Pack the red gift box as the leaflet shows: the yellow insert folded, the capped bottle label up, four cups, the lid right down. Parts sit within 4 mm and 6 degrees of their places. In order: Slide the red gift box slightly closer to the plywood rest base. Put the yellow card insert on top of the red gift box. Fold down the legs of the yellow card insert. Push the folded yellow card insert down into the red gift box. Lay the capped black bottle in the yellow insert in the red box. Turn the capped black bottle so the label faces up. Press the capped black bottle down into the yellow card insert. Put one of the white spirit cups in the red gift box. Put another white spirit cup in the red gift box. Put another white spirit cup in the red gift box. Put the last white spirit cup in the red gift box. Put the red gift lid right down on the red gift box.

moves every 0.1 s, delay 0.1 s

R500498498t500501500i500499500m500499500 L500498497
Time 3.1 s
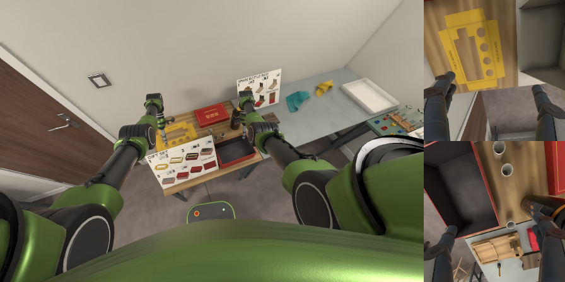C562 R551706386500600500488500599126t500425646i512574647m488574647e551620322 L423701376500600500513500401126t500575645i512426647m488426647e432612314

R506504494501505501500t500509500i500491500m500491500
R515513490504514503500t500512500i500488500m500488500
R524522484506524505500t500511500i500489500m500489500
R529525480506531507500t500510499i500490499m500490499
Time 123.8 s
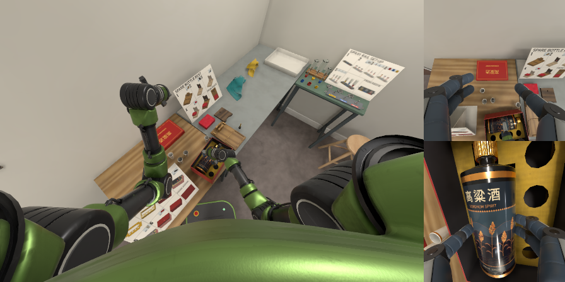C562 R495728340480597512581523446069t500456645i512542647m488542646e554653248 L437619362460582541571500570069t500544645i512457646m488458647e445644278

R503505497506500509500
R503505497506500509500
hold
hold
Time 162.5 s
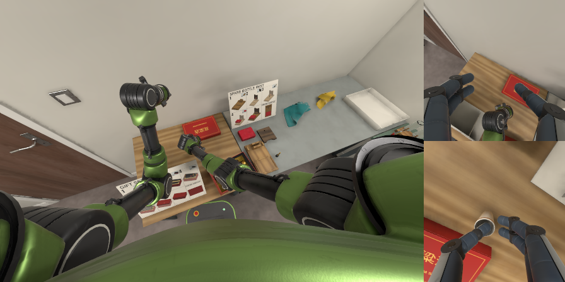C562 R472732357500600499443499418011t500485645i512514647m488514646e517638287 L438619362460582541571500570069t500544645i512457646m488458647e445644278

Rt500504500i500496500m500496500
Rt500505500i500495500
Ri500495500m500495500
Rt500505500i500495500m500495500
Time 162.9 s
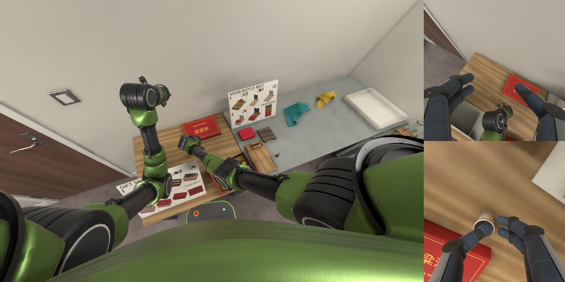C562 R472732357500600499443499418007t500488645i512511647m488512647e517638287 L438619362460582541571500570069t500544645i512457646m488458647e445644278

Rt500505500i500495500m500495500
Ri500495500m500495500
Rt500503499i500497499m500498499
Rt500507496i500494497m500495497
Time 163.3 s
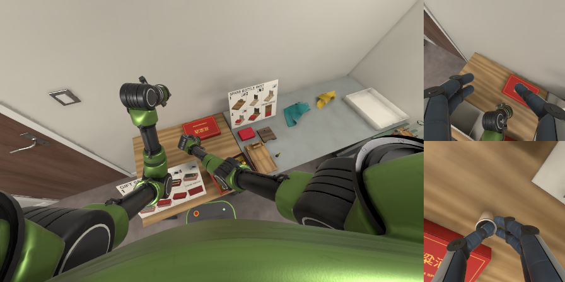C562 R472732357500600500443499418000t500492646i512507647m488507647e517638287 L438619362460582541571500570069t500544645i512457646m488458647e445644278

Rt500512493i500491495m500492495
Rm500491496
Ri500491496m500491496
hold
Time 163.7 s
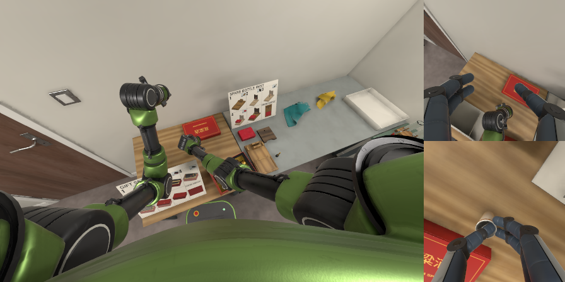C562 R472732357500600499443499418000t500494644i512505646m488507646e517638287 L438619362460582541571500570069t500544645i512457646m488458647e445644278

hold
R501488500501500500500
R501476500501501499500
R505458500500501500500
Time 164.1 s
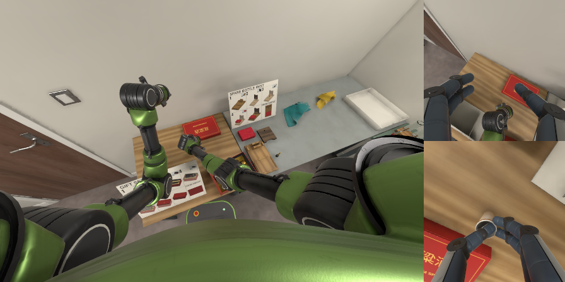C562 R473731357500600500443500418000t500494644i512505646m488507646e517638287 L438619362460582541571500570069t500544645i512457646m488458647e445644278

R512447500498502501500
R531451500493505503500
R550462500489509505500
R564475497486512507500
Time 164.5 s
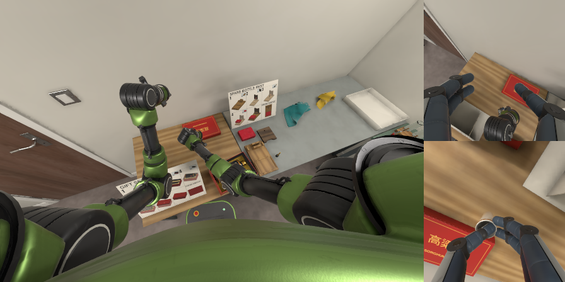C562 R478715358498600497440496420000t500494644i512505646m488507646e524643282 L438619362460582541571500570069t500544645i512457646m488458647e445644278

R570482493486513507500
R570484486486513506500
R569484479488513505500
R566481473490514504500
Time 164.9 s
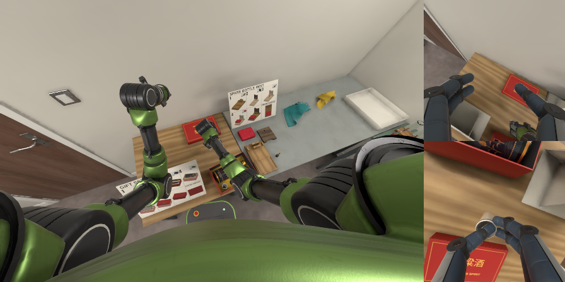C562 R499709355488598482430479432000t500494644i512505646m488507646e535647278 L437619362460582541571500570069t500544645i512457646m488458647e445644277

R563479469493515502500
R559475466497516500500
R555473462502517498500
R543474453508518495500
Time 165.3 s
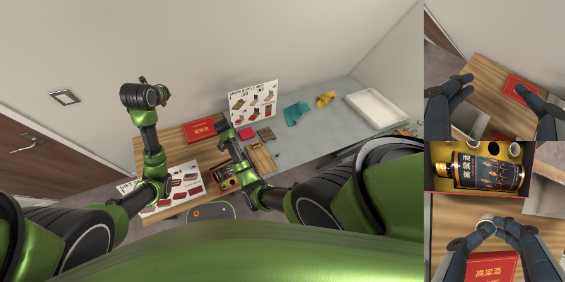C562 R517703346482596478421473445000t500494644i512505646m488507646e545651268 L437619362460582541571500570069t500544645i512457646m488458647e445644278

R529480444512517492500
R512492435512512490500
R500503431510506490500
R496513430507501490500
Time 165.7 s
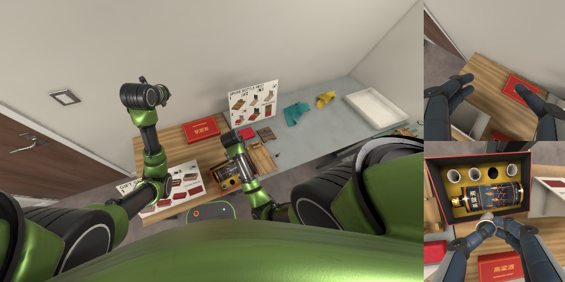C562 R529697327487599493410485459000t500494644i512505646m488507646e553653248 L437619362460582541571500570069t500544645i512457646m488458647e445644278

R497517431505499491500
R503517438503497492500
R507514447503496494500
R507509465502497496500
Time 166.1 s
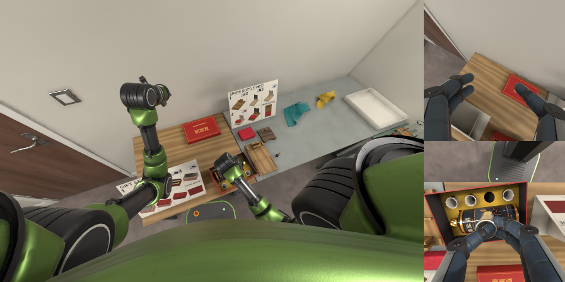C562 R528702306498600499410497457000t500494644i512505646m488507646e567650233 L437619362460582541571500570069t500544645i512457646m488458647e445644278

hold
R501501493
hold
R499500499499500500500
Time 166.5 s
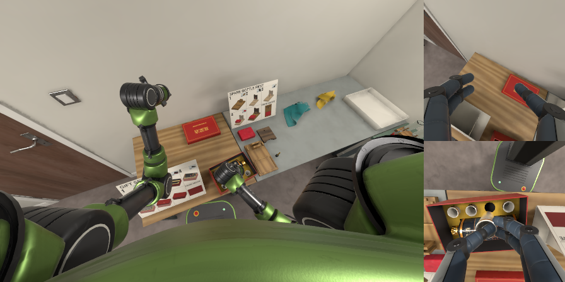C562 R529703299500600501411500455000t500494644i512505646m488507646e574647230 L437619362460582541571500570069t500544645i512457646m488458647e444644278

hold
hold
Rt500509496m500490496
hold
hold
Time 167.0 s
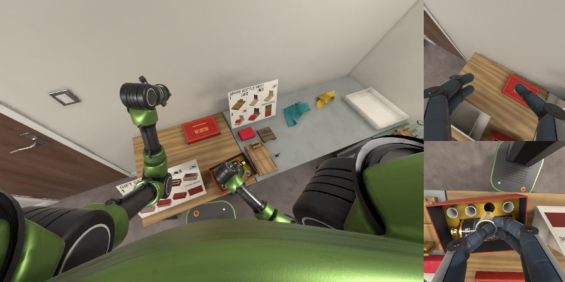C562 R529704299500600500411500455000t500494644i512505646m488506646e574648230 L437619362460582541571500570069t500544645i512457646m488458647e445644278

R501512499
R501525499
R502538498
R502544499501500500500
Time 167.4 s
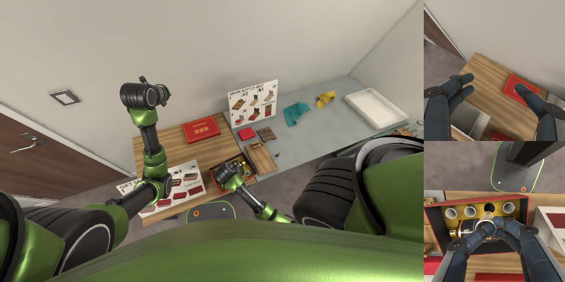C562 R530707299500600500411500455000t500494644i512505646m488506646e574648230 L437619362460582541571500570069t500544645i512457646m488458647e445644278

R502543499
R501538499
R500533499
R500530499
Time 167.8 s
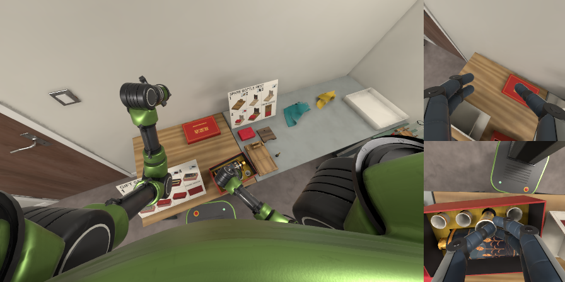C562 R530721299500600500411500455000t500494644i512505646m488506646e573648230 L437619362460582541571500570069t500544645i512457646m488458647e445644278

R500526499
R500520499t500507497i500493497m500493497
R500512499t500502499i500498499m500498499
R500506499t500499500i500501500m500501500
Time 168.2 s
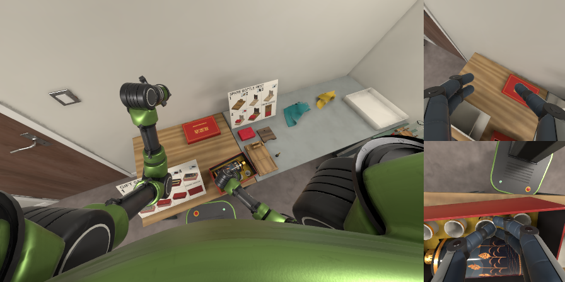C562 R530730299500600500411500455000t500494644i512505646m488506646e571649232 L437619362460582541571500570069t500544645i512457646m488458647e445644278

Rt500498500i500502500m500502500
Rt500497500i500503500m500503500
R500500499t500497500i500503500m500503500
Ri500503500
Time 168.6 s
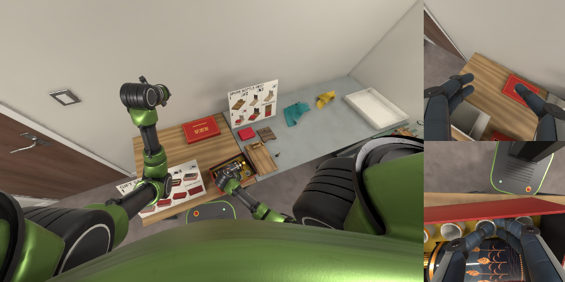C562 R530732299500600501411500455000t500491645i512507646m488508646e571649232 L437619362460582541571500570069t500544645i512457646m488458647e445644278

Ri500503500m500502500
Rt500498500
Ri500502500m500501500
Rm500501500
Rt500499501
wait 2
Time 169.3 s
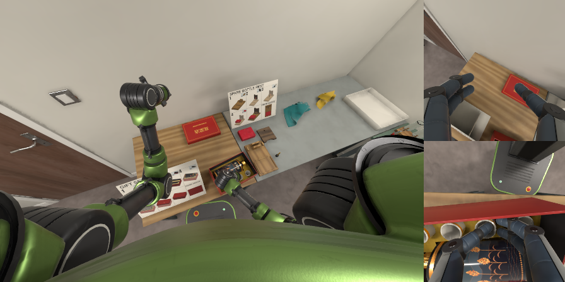C562 R530732299500600501411500455007t500487645i512512646m488511646e571649232 L437619362460582541571500570069t500544645i512457646m488458647e445644278

R500490500 L501508502499508507500t500505500i500495500m500494500
R501479500 L503517505498516514500
R501460500 L506527509497525520500m500495500
R503447501499500500500t500496500i500504501m500505501 L509531511497530523500
R509445512499500499500t500487500i500513501m500513501 L512534511498534524500
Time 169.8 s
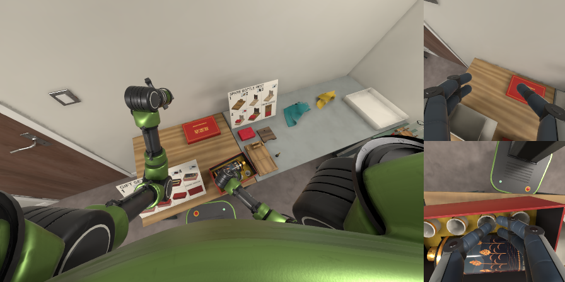C562 R530726299500600501411500455007t500487646i512512646m488512646e572648231 L438623364456578545580511559078t500548645i512453647m488453647e445645275

R518452526499501498500t500484500i500516500m500516500 L514535512499535525500
R526461541498502498500 L516536512500536524500
R531468548497502499500 L518535512501536524500
R532474548499500500500m500503500 L519535511502537523500
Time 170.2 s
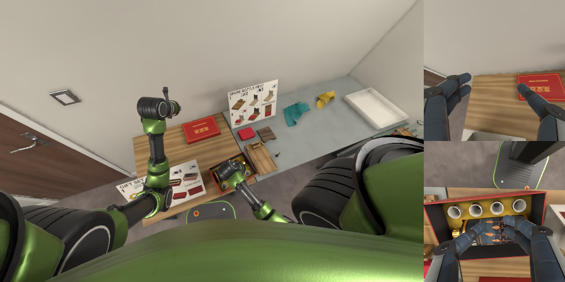C562 R535710307501600499410500456035t500473646i512525647m488525647e568648229 L442634369456566561590536525079t500549645i512452647m488452647e445648267

R529479541502498501500 L520534510503537523500
R520486527 L520533508504537523500
L521531508505537523500
L521530507506536524500
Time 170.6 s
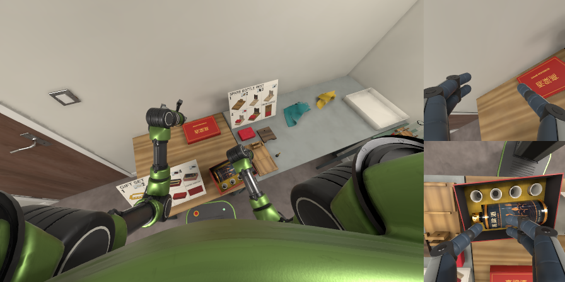C562 R544702320500600499410499455040t500471646i512528646m488528646e559650232 L449646373470554578580559491079t500549645i512452647m488452647e445651258

L520529507507536524500
L519528507508536524500
L518527507508536524500
L518526507508535524500
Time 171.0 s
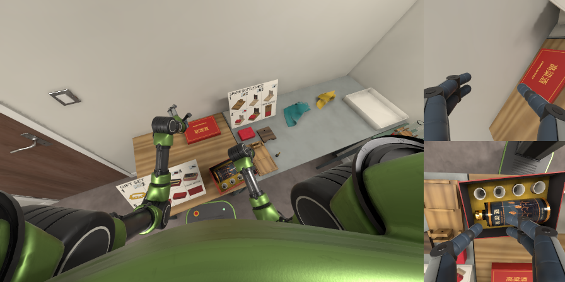C562 R545702322500600500411500455040t500471646i512528646m488528646e559651233 L455654376488544589557577470079t500549645i512452647m488452647e444652253

L518526506508535525500
L518526505508535525500
L517526505508535525500
L517525505508535525500
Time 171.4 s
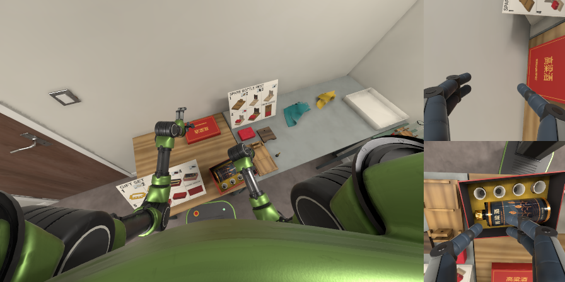C562 R545702322500600500411500455040t500471646i512528646m488528646e559651233 L463664379518535592514592463079t500549645i512452647m488452647e444652251

L517526505508535525500
L517526504508535525500
L517526504507535525500
L517526503507535525500
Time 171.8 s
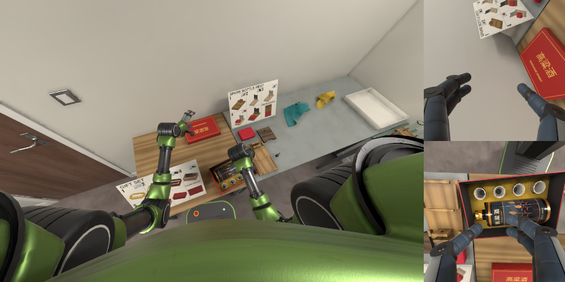C562 R545702322500600500411500455040t500471646i512528646m488528646e559651233 L469673381543535583474593474079t500549645i512452647m488452647e444651254

L516526504506535524500
L516526503506535524500
L515525503506535524500
L515524501506535525500
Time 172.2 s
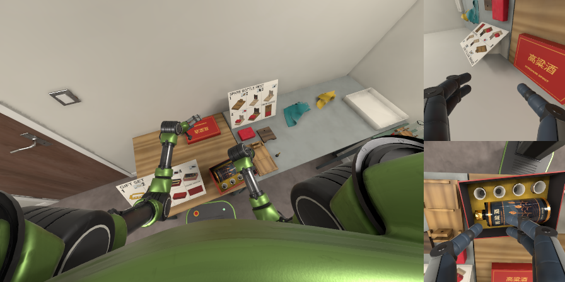C562 R545702322500600500411500455040t500471646i512528646m488528646e559651233 L475682382562544565444583498079t500549645i512452647m488452647e444650260

L514523500506535525500
L514522499506536525500
L513521499506536524500
L512520499506536524500
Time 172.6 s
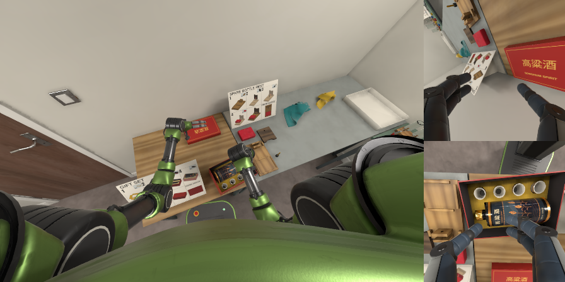C562 R545702321500600500411500455040t500471646i512528646m488528646e559651233 L480690382569559541429563530079t500549645i512452647m488452647e445648268

L512518498506535524500
L513517497506535524500
L512516497507535525500
L512515498507535524500
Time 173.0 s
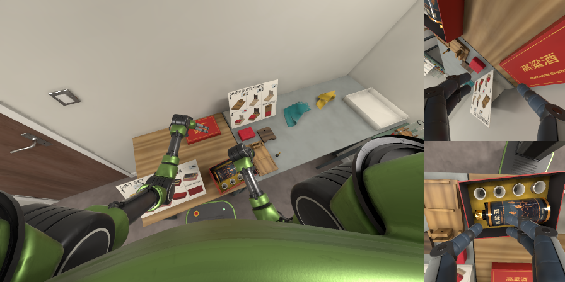C562 R545702321500600500411500455040t500471646i512528646m488528646e559651232 L484697381563575518433541562079t500549645i512452647m488452647e448645274

L512514498508535524500
L512511499508535524500
L511510500508535525500
L511508502508535525500
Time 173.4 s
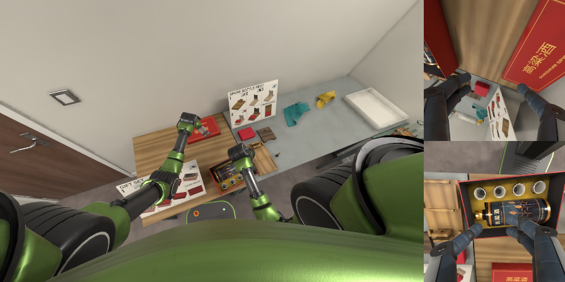C562 R545702321500600500411500455040t500471646i512528646m488528646e559650232 L488703380544590503456519588079t500549645i512452647m488452647e452643279

L511506504508534524500
L510504504507529520500
L508502504506522516500
L505501501504514510500
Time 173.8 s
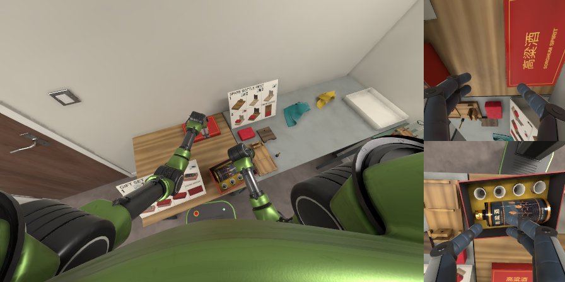C562 R545702321500600500411500455040t500471646i512528646m488528646e559650232 L491705382519598499490503599079t500549645i512452646m488452647e456640282

hold
hold
L499499499
hold
